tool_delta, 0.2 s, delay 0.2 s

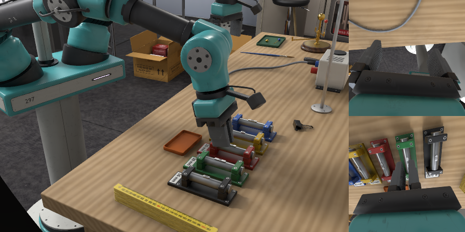R 99 423 692, 21 97 -13, -50 0 -87, 10. L 160 335 1188, 0 100 0, -72 0 -70, 94. Camera 517, -1 47 88, 100 1 0

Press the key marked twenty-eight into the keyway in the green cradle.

R444499440500500500558 L500500500
